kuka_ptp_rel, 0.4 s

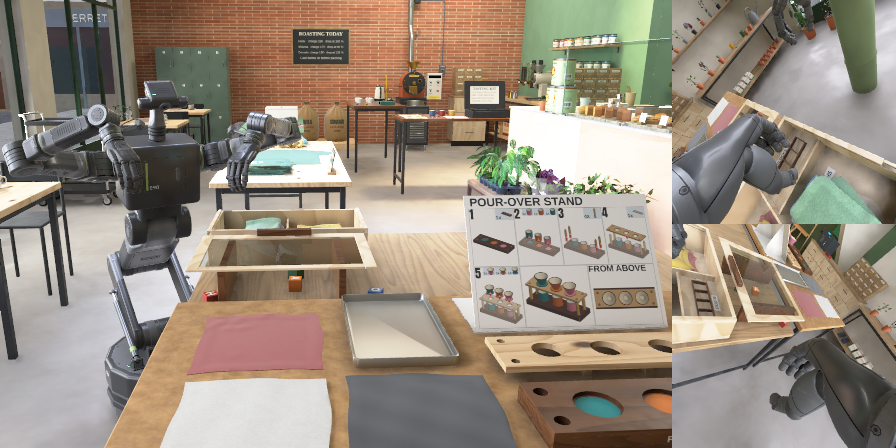R joints 120 53 -79 102 -95 84 -142, 535 -226 1052, 0 1 -100, 98 21 0, 36, tips 15 21 124, 21 72 125, 4 72 125, -13 73 122, -28 75 109. L joints 126 41 -97 90 117 -61 -12, 550 104 1023, 2 -3 -100, -50 86 -3, 34, tips 15 -22 125, 21 -71 125, 4 -71 125, -12 -72 121, -28 -74 109. Torso joints 176. Base. Camera 2272 -644 1391, -81 53 -26, 55 84 0

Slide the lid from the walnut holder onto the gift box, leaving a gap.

R: PTP_REL {A1 0.04, A2 0.00, A3 0.01, A4 0.08, A5 0.00, A6 0.04, A7 0.07}
R: GRIP(36.5)
L: PTP_REL {A1 0.03, A2 0.08, A3 0.01, A4 0.10, A5 -0.01, A6 0.00, A7 0.03}
L: GRIP(34.3)
SET_base({forward 5.1, left -31.1, turn_left 2.52})
